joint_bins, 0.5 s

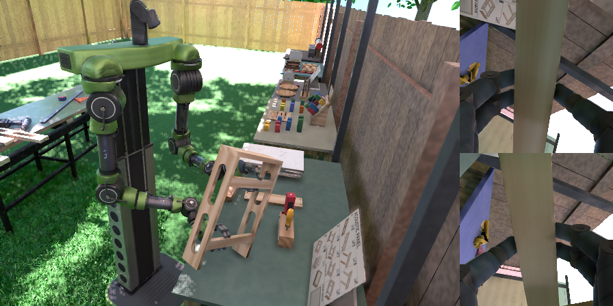R joints -41 -10 88 -64 -62 60, 531 -76 971, 99 -9 12, -7 44 89, 31, tips 0 -25 144, 12 23 146, -12 23 146. L joints -21 -18 116 -133 -33 -27, 559 108 1172, 97 -21 -12, 20 40 89, 31, tips 0 23 143, 12 -25 146, -12 -25 146. Torso joints 752. Base. Camera 1023 -884 1867, -46 76 -46, 84 55 6

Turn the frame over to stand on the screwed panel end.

129 118 156 111 99 67 33 128 128 128 128 128 128 128 128 128 141 123 117 157 119 170 32 128 128 128 128 128 128 128 128 128 128 128 128 128
